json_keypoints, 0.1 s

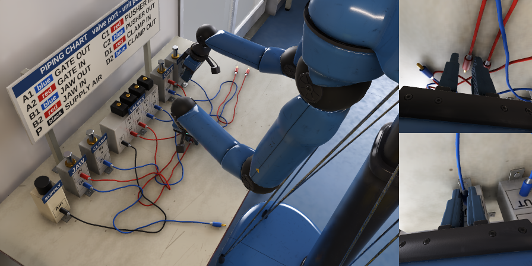R 603 -251 51, 33 0 -95, 0 100 0, 12. L 442 -16 21, 3 -34 -94, 100 8 0, 24. Base. Camera 43 733 1030, 29 -59 -76, -87 -49 4
{"right": {"points": [564.1, -251.3, 164.3, 603.1, -267.1, 50.8, 603.0, -234.9, 50.8]}, "left": {"points": [438.8, 24.2, 134.3, 464.5, -14.5, 21.4, 420.4, -18.1, 21.3]}, "base": [0.0, 0.0, 0.000]}

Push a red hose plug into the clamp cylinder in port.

{"right": {"points": [570.2, -251.4, 166.0, 612.9, -264.7, 53.9, 612.8, -238.2, 53.9]}, "left": {"points": [442.1, 23.5, 129.0, 467.7, -15.3, 16.1, 423.6, -18.9, 16.1]}, "base": [0.3, 0.0, 0.000]}
